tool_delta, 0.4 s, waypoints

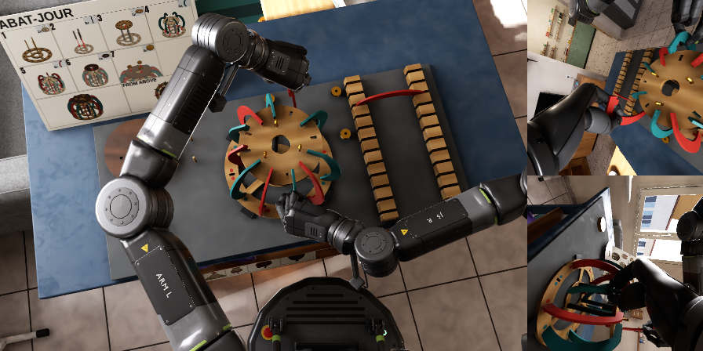R 57 1004 227, -16 63 76, -99 -8 -14, 0, tips 15 38 124, 24 52 125, 6 54 125, -10 42 57, -22 41 51. L 40 898 441, 11 94 32, -95 0 32, 0, tips 15 -41 123, 24 -51 125, 6 -53 125, -10 -43 56, -22 -42 51. Base. Camera 1165, -1 96 27, 100 1 0

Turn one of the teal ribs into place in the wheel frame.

R497504496492527494500t502516494i498492497m500492496r499501499l501499502 L501500499t500485494i500502499m499512493r500500500l501501501 B500500500
